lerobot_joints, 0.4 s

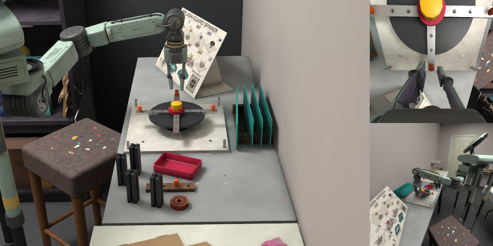R joints -50 98 80 82 -97 -101 86, 794 83 109, 0 0 -100, -87 50 0, 27. Torso joints 619. Base. Camera -73 -1501 908, 44 77 -47, 86 -50 -2
{"j1.pos": -49.8, "j2.pos": 98.4, "j3.pos": 80.2, "j4.pos": 82.2, "j5.pos": -97.0, "j6.pos": -100.9, "j7.pos": 86.3, "grip.pos": 23, "t1.pos": 618.7, "forward.pos": 0.0, "left.pos": 0.0, "turn_left.pos": 0.0}

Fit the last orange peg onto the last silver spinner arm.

{"j1.pos": -48.6, "j2.pos": 101.4, "j3.pos": 78.1, "j4.pos": 91.5, "j5.pos": -101.8, "j6.pos": -101.6, "j7.pos": 74.8, "grip.pos": 23, "t1.pos": 617.9, "forward.pos": 0.2, "left.pos": -0.1, "turn_left.pos": 0.0}
